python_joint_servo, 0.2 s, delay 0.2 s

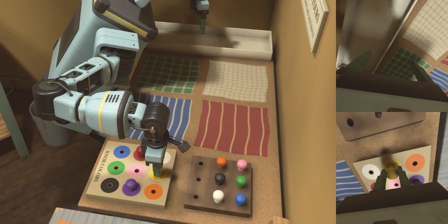R joints 110 133 -75 115 102 -88 0, 180 -632 852, 1 1 -100, -30 -95 -1, 31. L joints 147 19 -85 104 113 -97 87, 431 29 962, 0 0 -100, 0 -100 0, 110. Torso joints 263. Base. Camera 127 -1336 1730, 9 73 -67, 99 -13 -1
right.servo_j([1.914, 2.318, -1.308, 2.001, 1.774, -1.536, 0.007])
right.gripper.move(0.031)
left.servo_j([2.574, 0.329, -1.478, 1.809, 1.973, -1.687, 1.521])
left.gripper.move(0.110)
torso.move(0.263)
base.move(0.000, 0.000, 0.000)

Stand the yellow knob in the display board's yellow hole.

right.servo_j([1.934, 2.320, -1.329, 2.004, 1.762, -1.526, 0.003])
right.gripper.move(0.026)
left.servo_j([2.577, 0.329, -1.476, 1.808, 1.975, -1.690, 1.521])
torso.move(0.262)
